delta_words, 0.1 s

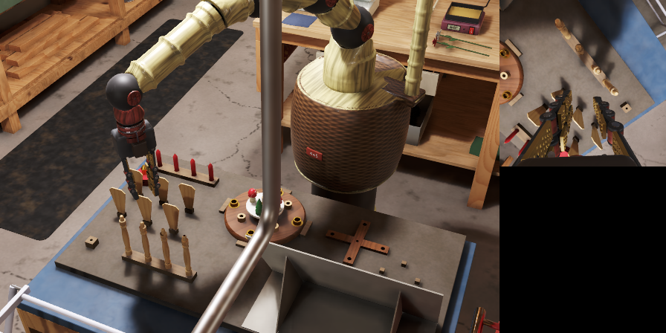R -289 1009 1201, 3 100 -1, -88 2 -47, 35. Base. Camera 1245, -2 62 79, 100 3 0

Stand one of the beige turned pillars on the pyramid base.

R left 37 down 15 near 18 cw 4 tipleft 1 B500500500
